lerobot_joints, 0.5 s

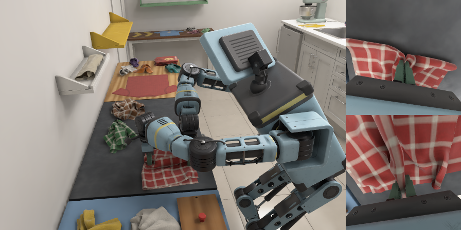R joints 141 7 -111 103 102 -69 90, 437 24 815, 2 0 -100, 0 -100 0, 12. L joints 120 5 -83 60 -96 94 -125, 617 22 831, 0 0 -100, 1 -100 0, 2. Torso joints 305. Base. Camera 548 1049 1600, -4 -88 -46, -100 7 -4
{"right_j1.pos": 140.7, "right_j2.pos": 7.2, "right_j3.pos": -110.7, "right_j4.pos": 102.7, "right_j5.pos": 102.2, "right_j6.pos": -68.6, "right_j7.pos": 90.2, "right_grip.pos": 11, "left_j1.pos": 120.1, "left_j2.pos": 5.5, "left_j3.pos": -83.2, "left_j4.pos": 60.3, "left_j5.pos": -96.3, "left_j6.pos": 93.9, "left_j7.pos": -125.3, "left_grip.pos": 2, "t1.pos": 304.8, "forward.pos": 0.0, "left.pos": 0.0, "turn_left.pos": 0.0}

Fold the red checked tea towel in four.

{"right_j1.pos": 145.1, "right_j2.pos": 7.9, "right_j3.pos": -107.3, "right_j4.pos": 104.2, "right_j5.pos": 104.4, "right_j6.pos": -72.8, "right_j7.pos": 91.1, "right_grip.pos": 5, "left_j1.pos": 123.2, "left_j2.pos": 3.6, "left_j3.pos": -81.5, "left_j4.pos": 55.3, "left_j5.pos": -93.0, "left_j6.pos": 98.6, "left_j7.pos": -128.1, "left_grip.pos": 1, "t1.pos": 304.8, "forward.pos": -0.1, "left.pos": 0.0, "turn_left.pos": 0.0}
